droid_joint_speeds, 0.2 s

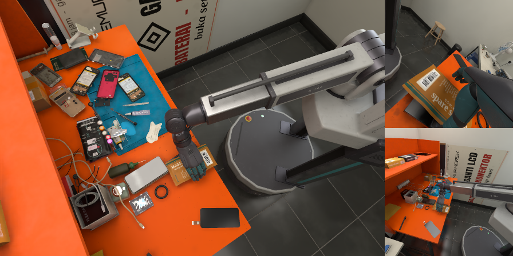R joints -31 78 187 35 -91 -113, 512 401 793, 1 1 -100, -77 63 0, 93, tips 15 -23 116, 21 116 111, 4 117 116, -13 118 112, -28 113 89. Torso joints 638. Camera 527 648 1670, 2 -41 -91, -96 -25 9

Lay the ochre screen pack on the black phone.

[0.00, -0.02, 0.006, 0.00, 0.02, -0.01, 0.00, 0.000, 0.000, 0.000, 0.000, 0.000, 0.000, 0.000, 0.000, 0.000, 0.000, 0.000, 0.000, 0.000, 0.000, 0.000, 0.000]
